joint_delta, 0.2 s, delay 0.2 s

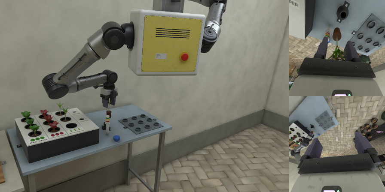R joints 131 37 -112 83 121 -98 41, 545 -248 704, 0 0 -100, 0 -100 0, 94. L joints 14 48 -54 131 37 -95 99, 283 209 190, 1 0 -100, 57 -82 1, 48. Torso joints 560. Base. Camera -1007 407 706, 90 -29 -33, -29 -96 7

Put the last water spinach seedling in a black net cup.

L423692567537566639454499 B500500500
